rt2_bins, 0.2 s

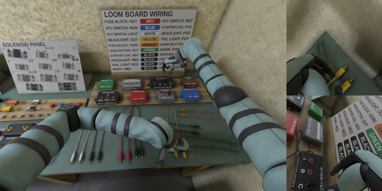R 683 -181 123, 5 -3 -100, 60 80 0, 13, tips 13 22 105, 13 57 105, 5 37 63. L 261 -154 35, 0 0 -100, -4 100 0, 10, tips 14 -23 90, 15 -56 92, 6 -36 62. Base. Head -3 43. Camera 123 -6 544, 67 -4 -74, -5 -100 0

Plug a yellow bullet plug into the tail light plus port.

0 128 128 128 128 128 128 214 128 128 128 128 128 128 128 128 128 126 131 114 128 130 128 222 128 128 128 128 128 128 128 128 128 128 128 128 128 128
